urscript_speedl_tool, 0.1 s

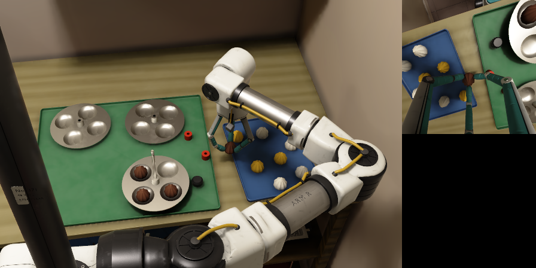R 87 1096 886, 1 100 0, -80 1 60, 28, tips 0 -21 199, 18 10 199, -17 10 199. Base. Camera 1164, 0 76 65, 100 -1 0

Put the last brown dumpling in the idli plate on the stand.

speedl(in_tool([0.190, 0.115, -0.017, 0.02, 0.00, 0.06]), a=5)
rq_move(235)
set_thumb([0.000, 0.000, 0.000])
set_index([0.000, 0.000, 0.000])
set_middle([0.000, 0.000, 0.000])
set_base([0.000, 0.000, 0.00])
